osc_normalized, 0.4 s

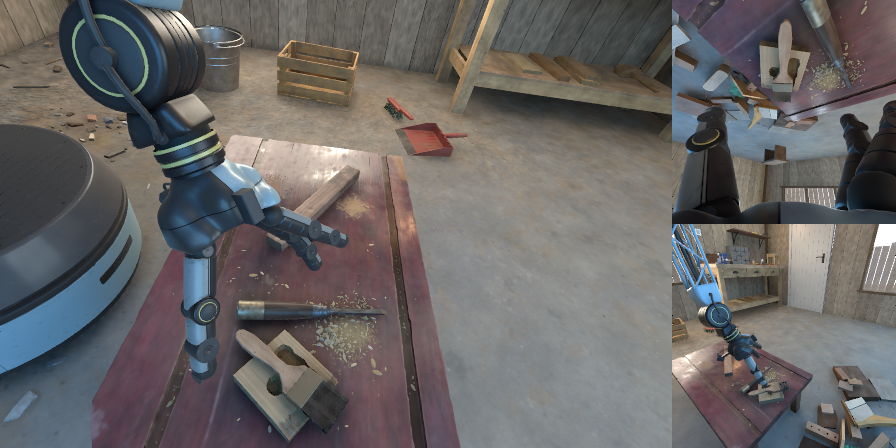R 707 -273 177, 40 -25 -88, 56 83 2, 152, tips 0 -93 176, 30 125 157, 0 91 178, -30 125 157. Camera 757 -499 533, 6 72 -69, 99 3 13

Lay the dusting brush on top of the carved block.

done
